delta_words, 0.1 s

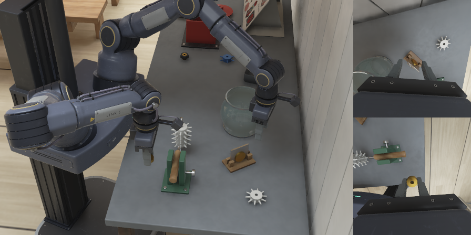R -89 1034 1006, 0 100 0, -14 0 -99, 27. L 262 1089 1175, 0 100 0, -41 0 -91, 52. Base. Camera 1250, -1 66 75, 100 1 0

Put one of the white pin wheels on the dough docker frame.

R right 0 tipaway 0 close 13 L left 8 down 17 near 52 tipaway 0 B500500500
